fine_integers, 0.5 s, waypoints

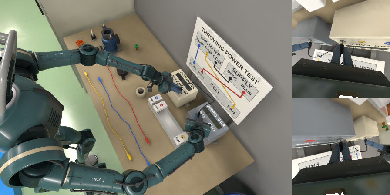R 712 -233 124, 61 62 -49, -71 70 0, 11. L 713 -53 125, 67 -46 -58, 57 82 0, 11. Base. Camera 287 -506 1031, 23 46 -85, 88 -47 -1
71247,-23258,12388,-8158,19580,4739,1076,71294,-5321,12543,6554,21085,-3389,1088,0,0,0

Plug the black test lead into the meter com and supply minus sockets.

71154,-23435,10588,-8189,19672,4724,0,71117,-5228,10743,6547,21100,-3383,27,5,3,0
